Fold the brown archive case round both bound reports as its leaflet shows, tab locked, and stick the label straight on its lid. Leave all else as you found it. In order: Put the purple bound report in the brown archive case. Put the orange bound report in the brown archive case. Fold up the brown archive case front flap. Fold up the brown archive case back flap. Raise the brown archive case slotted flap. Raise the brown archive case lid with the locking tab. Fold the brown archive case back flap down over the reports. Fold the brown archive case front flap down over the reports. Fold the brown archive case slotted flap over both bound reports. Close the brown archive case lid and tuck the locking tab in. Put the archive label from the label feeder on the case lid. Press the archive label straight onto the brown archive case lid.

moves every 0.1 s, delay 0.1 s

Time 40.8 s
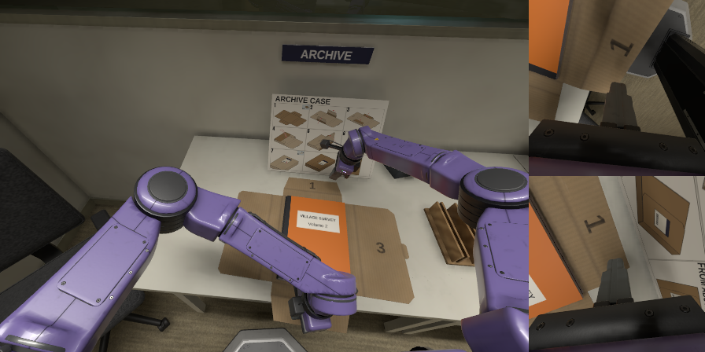C550 R562666388492598519524483596000e589580303 L519667269486599492505492400000e454582303 E498550

R494524527505486489500 L509520477489515481500
hold
L502504496498502496500
hold
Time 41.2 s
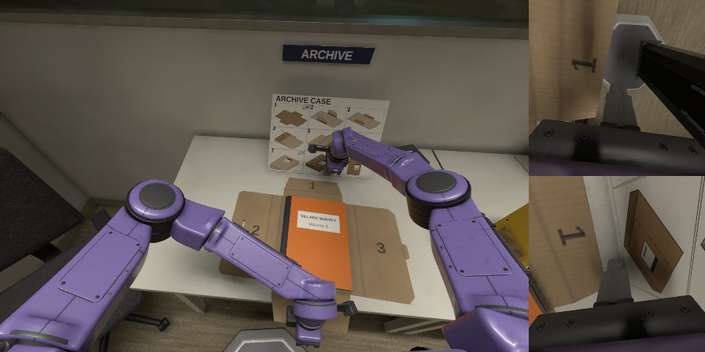C550 R561672395499597522510478597000e577586306 L522672263501598483489483402000e448589303 E498550

R501501500
hold
hold
R500507499500501496500 L499507502501501504500
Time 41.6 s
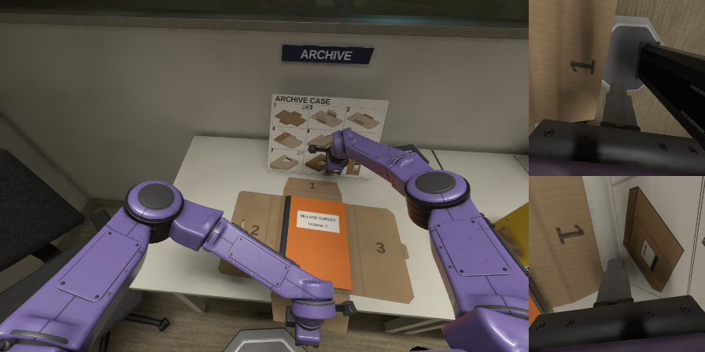C550 R561672395499597523510478597000e577586306 L522672263502598482490483402000e448589303 E498550

R500513497499502493500 L499514503501501507500
R499518496499502493500 L499518504501501507500
R500517497 L499516504
R500511497 L500511503
